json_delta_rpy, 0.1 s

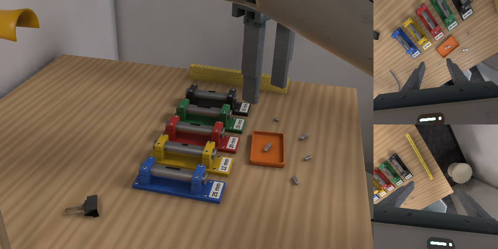R 707 9 1024, 0 0 -100, 0 -100 0, 128. L 507 281 958, -1 0 -100, 21 -98 -1, 64. Camera 67 727 1259, 71 -48 -52, -56 -83 0

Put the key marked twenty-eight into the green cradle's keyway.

{"left": {"position": {"x": 5.6, "y": -10.0, "z": -16.0}, "rotation": {"roll": 0.0, "pitch": 0.0, "yaw": 1.4}, "grip": 0.42}}
